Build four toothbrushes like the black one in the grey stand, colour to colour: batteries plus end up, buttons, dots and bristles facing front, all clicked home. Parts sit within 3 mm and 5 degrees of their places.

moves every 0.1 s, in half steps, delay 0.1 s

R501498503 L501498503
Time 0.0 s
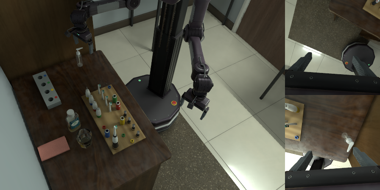C553 R434764527500600500422500562110e500713580 L581764423500600500422500562110e583714514

B500500503
B501500512
B503501525
B504501537
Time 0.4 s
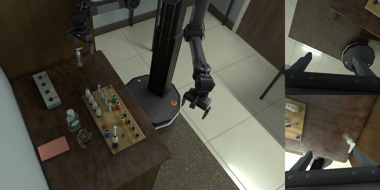C553 R435763524500600500420500560110e500713579 L585763424500600500420500560110e584714514

B504501547
B505501556
B506502565
B507502570
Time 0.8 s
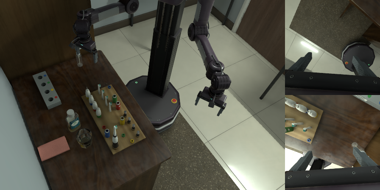C553 R442763505500600500412500547110e498713570 L606764429500600500412500547110e590714517

B507502574
R499500502 B507502576
R499500502 B507502576
B507502574
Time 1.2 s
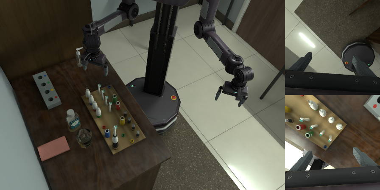C553 R458764479500600500404500526110e498713555 L635764442500600500403500526110e600714525

B507502570
B506501563
B505501555
B505501546
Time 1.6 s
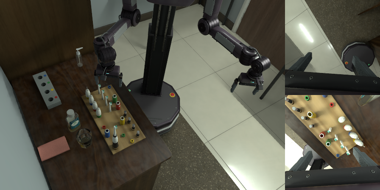C553 R478764459500600500400500506110e500713541 L658764459500600500400500506110e606714533

B504501535
B502500523
L497498501 B501500511
hold
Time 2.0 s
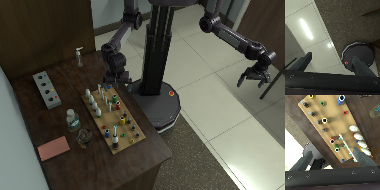C553 R488764451500600500400500496110e503713534 L667764468500600500400500496110e609714538

hold
hold
hold
hold
hold
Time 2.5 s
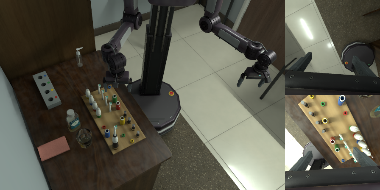C553 R487764451500600500400500496110e503713534 L667764468500600500400500496110e609714538

R506500502500496500500
R514504503500490500500e491502507
R522508504500486500500e485502516
R530510506500482500500e481502520
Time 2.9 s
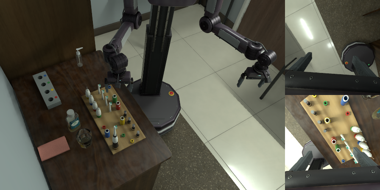C553 R490764452500600500400500491110e502714535 L667764468500600500400500496110e609714538

R538514508500476500500e480502524
R533508504498462499500e484502519
R518498503496450500500e489500513
R502492507497442503500e489500513
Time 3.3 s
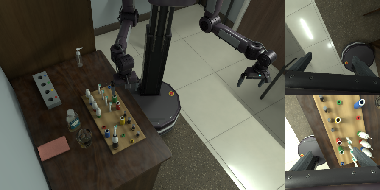C553 R497766452500600500405500468110e498714540 L667764469500600500400500496110e609714538

R489490513499440504500e488500515
R485488516500440504500e489500517
R487488516500440506500e487500516
R489490517500440506500e488500515
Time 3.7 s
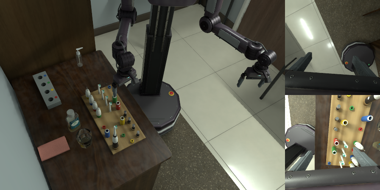C553 R495764455497600498429497429110e496714544 L667764468500600500400500496110e609714538

R490490515502444505500e489498513
R490490513502452505500e489498511
R484490517502460505500e489498511
R455490538509476510500
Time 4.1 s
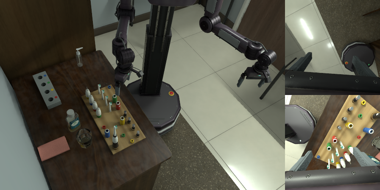C553 R493762458493600497463495407110e494714547 L667764468500600500400500496110e609714538

R432488553514492514500
R443490546511500511500
R471494525506502507500
hold
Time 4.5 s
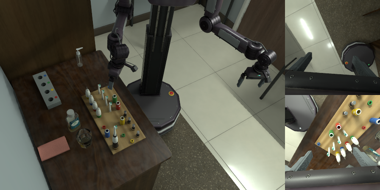C553 R482760466486599504469500405110e492713552 L667764469500600500400500496110e609714538

hold
hold
hold
hold
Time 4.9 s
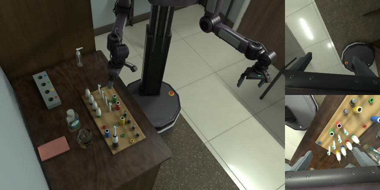C553 R482760466485599505469500405110e491713552 L667764468500600500400500496110e609714538

hold
R496498505
hold
hold
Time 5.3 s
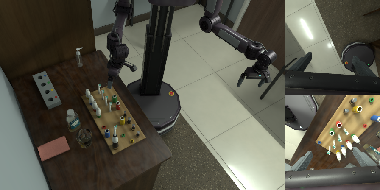C553 R481760467485599505469500405110e491713553 L667764468500600500400500496110e609714538

hold
R499504502 L499502502
R499516502e503518497 L499514502e501516498
R499530502e505536498 L499530502e501534498
R499542502e501544498 L497542501e501544498
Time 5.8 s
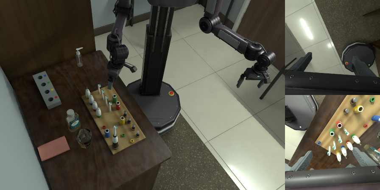C553 R481763467485599505469500405110e491714553 L667766469500600500400500496110e609715538

R499550502e496542500 L499550502e503542499
R499550502e496540500 L499550502e502540501
R499542502e499540497 L499540502e501540498
R499538502e501540498 L499538502e501540498
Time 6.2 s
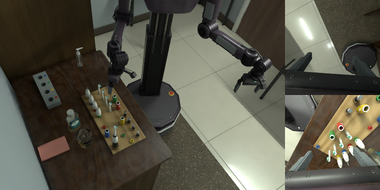C553 R481773467485599505469500405110e491723553 L667777468500600500400500496110e609724538

R499536502e501540498 L499536502e503540499
R499536502e501540498 L499536502e503540499
R499538502e501540498 L499536502e501540498
R499532502e503540497 L499532502e501540498
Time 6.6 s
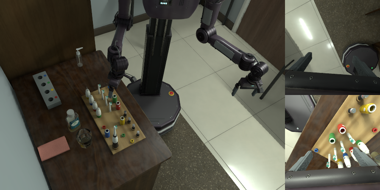C553 R481782467485599505469500405110e491732553 L667786468500600500400500496110e609733538

R499520502e508534497 L499518502e503534499
Re505516498
hold
hold
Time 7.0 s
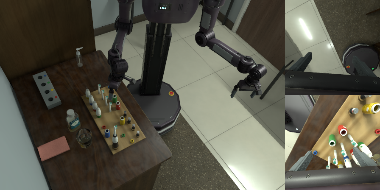C553 R481785467485599505469500405110e492739553 L667789468500600500400500496110e610740538

hold
L497500501
R499500502500500500460
R499500502500500500460
R499498502500500500460
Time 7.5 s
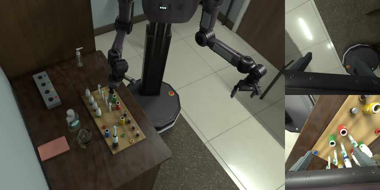C553 R481786467485599505469500405110e491738553 L667789468500600500400500496110e610740538

hold
R497500501
R497500501500500500460
R499500502500500500460
R499500502500500500466
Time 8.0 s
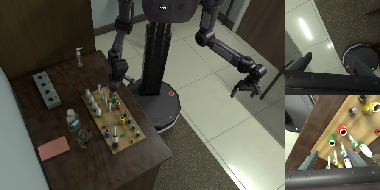C553 R481785467485599505469500405074e491738552 L667789468500600500400500496110e609740538

hold
hold
R499506502
R501520503499498497500
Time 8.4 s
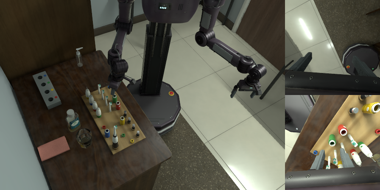C553 R481785467485599505469500405040e491738552 L667789468500600500400500496110e609740538

R501538503
R499554502
R499560502
R499552502
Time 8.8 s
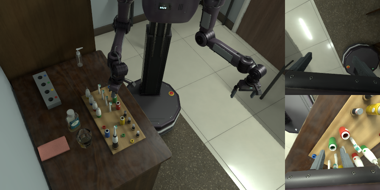C553 R482793467485599505470500405040e488738553 L667789468500600500400500496110e610740538

R499538502
R500522500
R500510500500500500474
hold
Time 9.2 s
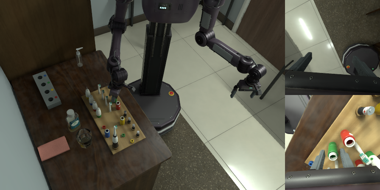C553 R481802467485599505470500405040e483738552 L667789468500600500400500496110e609740538

R499500502
hold
hold
hold
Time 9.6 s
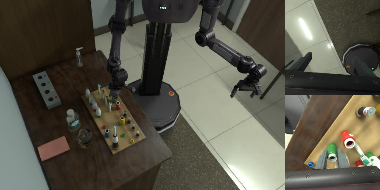C553 R482803467485599505470500405026e483738552 L667789468500600500400500496110e609740538

R499494502
R499480502
R499456502
R499426502
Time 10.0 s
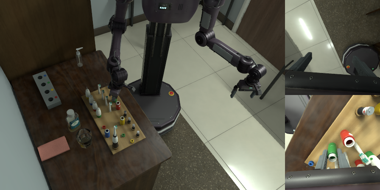C553 R481801467485599505470500405025e484738552 L667789468500600500400500496110e609740538

R497406503
R489404506
R468420515
R438444527
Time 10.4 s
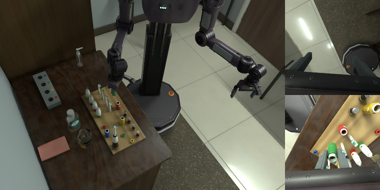C553 R481783467486599505470500405025e494738553 L667789468500600500400500496110e609740538

R410468537
R394492546500502500500
R386508549500514500500
R384516549499536502500
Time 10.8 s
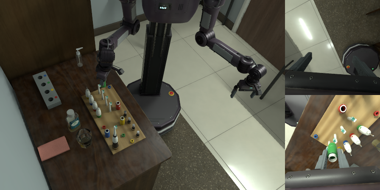C553 R463775475486599505469501405025e502738553 L667789468500600500400500496110e610740538

R391520543501552503500
R400520536501560503500
R409518528499564502500
R418516523499566502500
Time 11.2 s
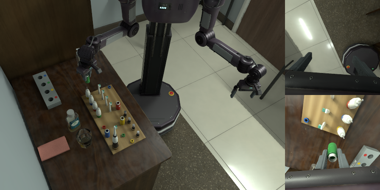C553 R439779484489599510439501421025e498739549 L667789468500600500400500496110e610740538

R422514518501566503500
R425512515502564501500
R426512514500564500500
R427514510499564502500
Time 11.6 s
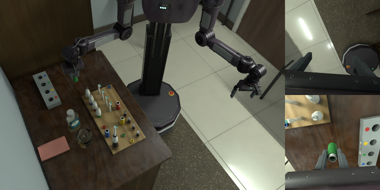C553 R422783488495599515408501460025e489740542 L667789468500600500400500496110e610740538

R428514508499564502500
R429512506499562502500 L501500503
R428512504499562502500
R424512502502564501500
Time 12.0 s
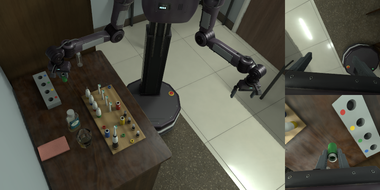C553 R406786489502599515400501508025e477738535 L667789468500600500400500496110e609740538

R418514500502562501500
R411514501499562502500
R414516500499556502500
R426518501499542502500
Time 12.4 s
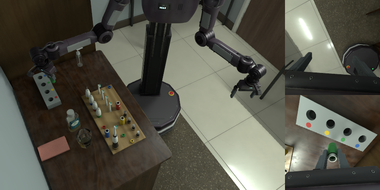C553 R388790489510599514416501554025e461731526 L667789468500600500400500496110e609740538

R445518502499528502500
R470516501499518502500
R489512500499508502500
R499504502
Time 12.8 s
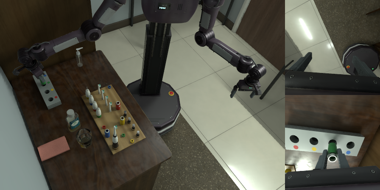C553 R375794489513599511432501573025e449722519 L666789468500600500400500496110e609740538

hold
hold
hold
hold
R502498501
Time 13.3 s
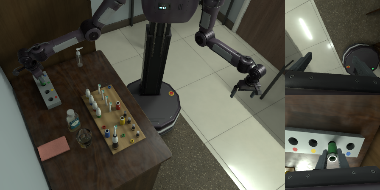C553 R375795489512599510432501574025e449722519 L667789468500600500400500496110e609740538

R504496500
hold
hold
hold
R501500503500494500500
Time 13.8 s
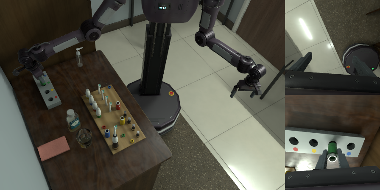C553 R375795489512599510432501573025e449722519 L667789468500600500400500496110e610740538

R499504502499490502500
R499506502499492502500
R502504501
R502502501
